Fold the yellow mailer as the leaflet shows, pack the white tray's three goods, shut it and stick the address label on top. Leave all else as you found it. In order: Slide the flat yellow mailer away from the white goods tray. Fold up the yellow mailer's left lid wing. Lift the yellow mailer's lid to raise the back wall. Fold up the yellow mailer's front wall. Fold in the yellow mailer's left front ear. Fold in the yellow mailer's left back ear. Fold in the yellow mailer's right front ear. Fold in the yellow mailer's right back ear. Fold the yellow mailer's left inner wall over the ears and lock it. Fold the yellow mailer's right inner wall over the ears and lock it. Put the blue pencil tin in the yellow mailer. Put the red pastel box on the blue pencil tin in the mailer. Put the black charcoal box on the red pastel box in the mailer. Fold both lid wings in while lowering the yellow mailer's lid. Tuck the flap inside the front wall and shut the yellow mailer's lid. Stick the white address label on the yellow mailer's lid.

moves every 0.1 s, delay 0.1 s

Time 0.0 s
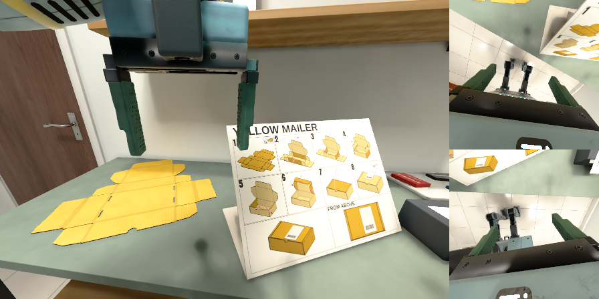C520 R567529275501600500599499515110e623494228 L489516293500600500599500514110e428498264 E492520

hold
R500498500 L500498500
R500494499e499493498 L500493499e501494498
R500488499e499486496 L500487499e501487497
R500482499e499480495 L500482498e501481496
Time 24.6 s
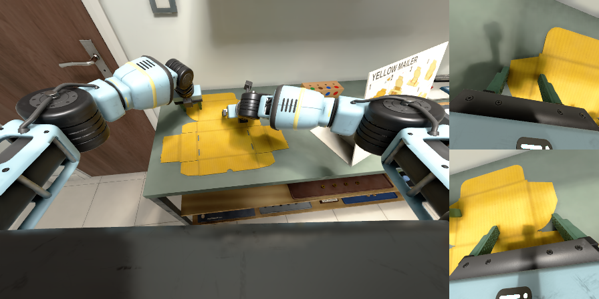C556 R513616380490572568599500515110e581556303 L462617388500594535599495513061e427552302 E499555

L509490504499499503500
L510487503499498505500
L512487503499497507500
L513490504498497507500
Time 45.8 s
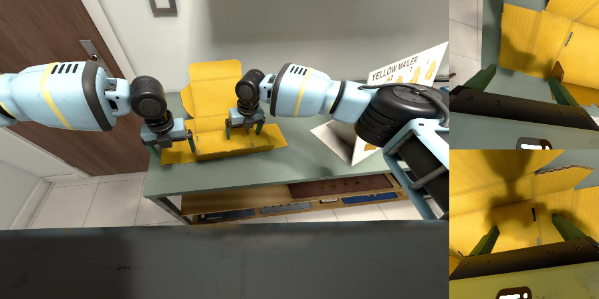C556 R518618349501600501598498520110e579551304 L460608321500600500598500518110e394534291 E499555

L528511496
L518508496
L503503499
L481494503
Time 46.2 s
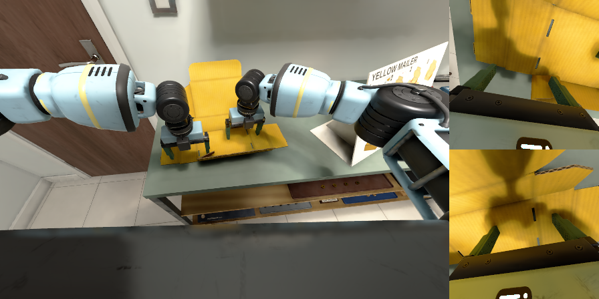C556 R518618348501600501598498520110e579551304 L470611320500600500598500518110e400536294 E499555

L462490507
L456496515e472496483
L459505523
L462508532
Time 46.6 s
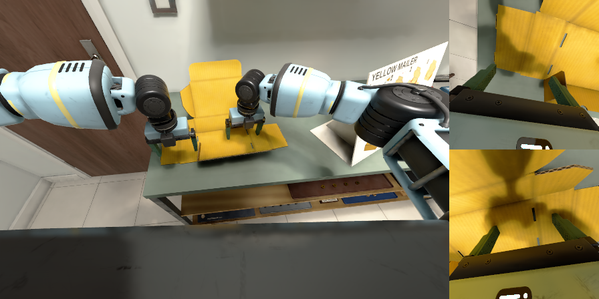C556 R518618348501600502598498520110e579551304 L455608324500600500598500518110e389535288 E499555

L463508537
L465506540
L469506542e505504504
L479508546
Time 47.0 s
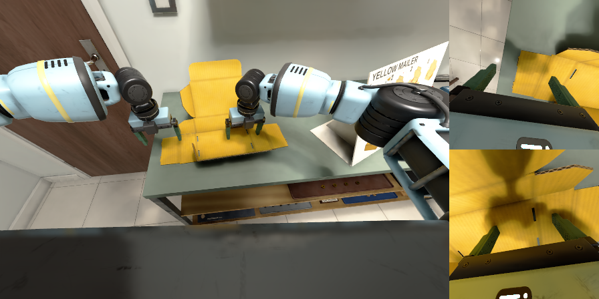C556 R518618348501600501598498520110e579551304 L439610339501600500598499518110e387538287 E499555

L491509546
L507509531
L519506512
L519500492
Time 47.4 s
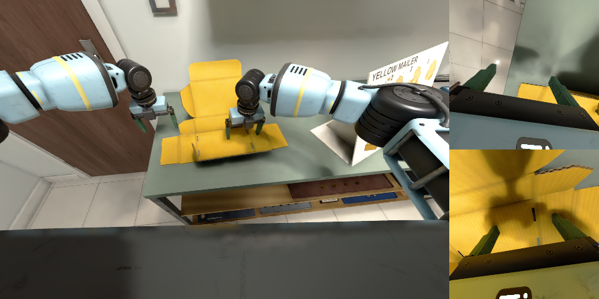C556 R518618348501600501598498520110e579551304 L437613354501600500598500518110e396541293 E499555

L513493480e491491495
L518491476e492489495
L523490479e499490499
L527491486e507490503
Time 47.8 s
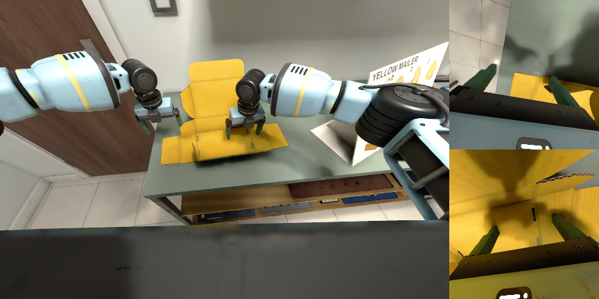C556 R518618348501600501598498520110e579550304 L444610346501600500598499519110e393537291 E499555

L530493492
L532498498
L532504503
L528509511
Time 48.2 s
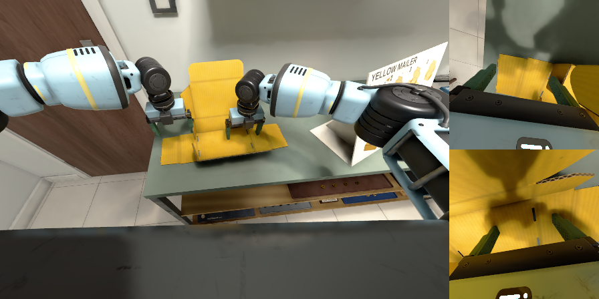C556 R518618349501600502598498520110e579551304 L457608343500600500598500519110e401536295 E499555

L523511517
L513508513
L503503505
L488496494
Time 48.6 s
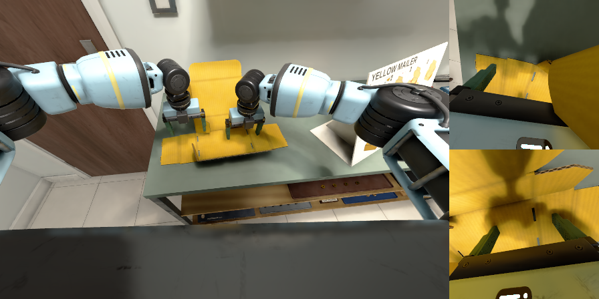C556 R518618348501600501598498520110e579551304 L464611347500600500598500519110e408539298 E499555

L476490486
L472486486e471486486
L476483488
L488478485
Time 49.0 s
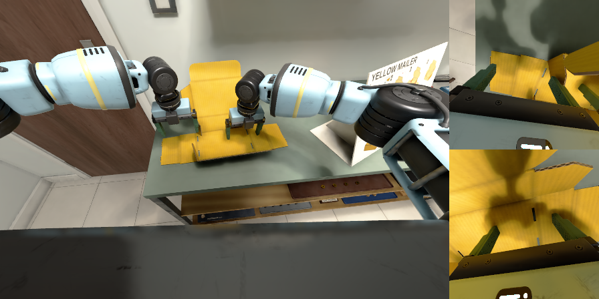C556 R518618349501600501598498520110e579551304 L455605341500600500598500518110e396534292 E499555

L498476482
L502484488
hold
hold
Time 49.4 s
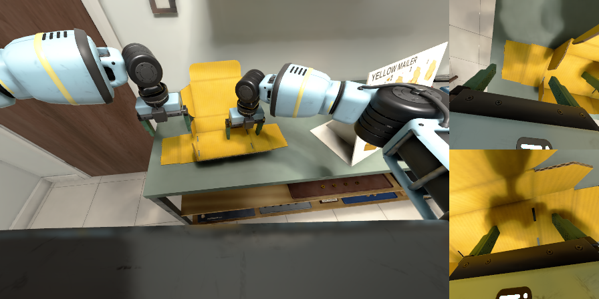C556 R518618349501600502598498520110e579551304 L454597335500600500598500518110e392530290 E499555

hold
hold
hold
R501501498
R501484498 L503501502
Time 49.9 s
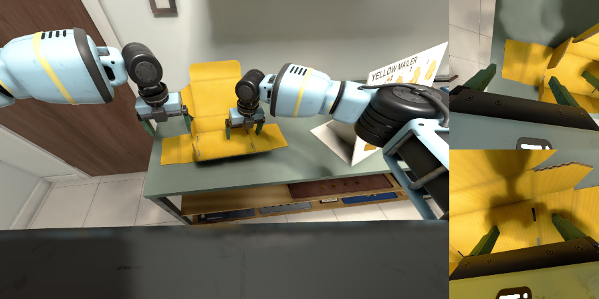C556 R518618348501600501598498520110e579551304 L454597335500600500598500518110e393530290 E499555

R500467500 L521499504
R502459498e506477500 L540498505
R510466491 L550499506
R519475484 L551500508e543498517
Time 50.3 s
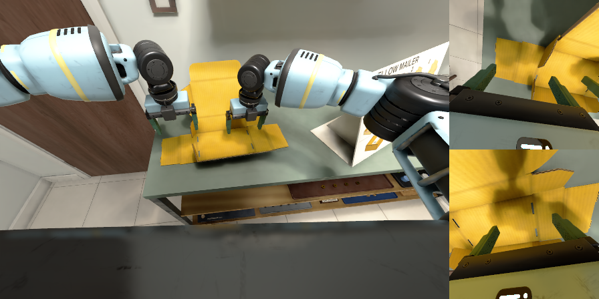C556 R519604347500600501598500521110e584543303 L465597336500600500598500518110e404530295 E499555

R526486478500501500500 L551500508e545499515
R530493474 L548501507e544501512
R531497472499501500500 L536517503
R530498473499501500500 L522532502
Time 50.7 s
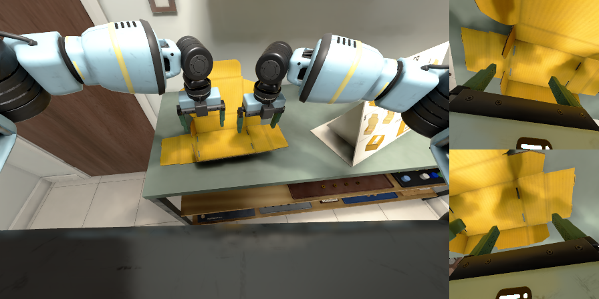C556 R530598337500600501598500520110e599540297 L486597339500600500598500518110e422531300 E499555

R530499474 L509542500
R531498474500501500500 L502540500
R532501475e532498477 L499534499
R532507478e530500476 L500525500
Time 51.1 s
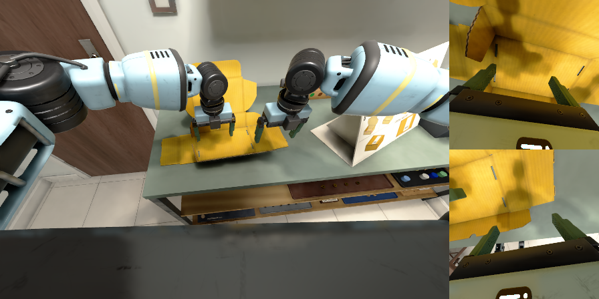C556 R544598325499600501598500519110e614540287 L490613339500600500598500518110e425541301 E499555

R531517487499501499500e523506480 L500519500
R528524494e518510483 L500514500
R517518499 L499514500
hold
